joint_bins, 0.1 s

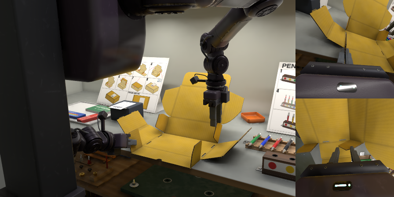R joints 89 20 -118 75 -62 5 56, 538 -124 899, 2 0 -100, 100 0 2, 34. L joints -4 36 -81 98 69 -14 44, 355 120 835, 93 -7 -36, 2 -97 24, 2. Torso joints 829. Base. Camera -454 -544 1264, 79 57 -25, 58 -82 -5

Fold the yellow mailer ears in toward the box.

128 128 128 128 128 128 128 79 129 132 130 135 122 120 130 0 128 128 128 128
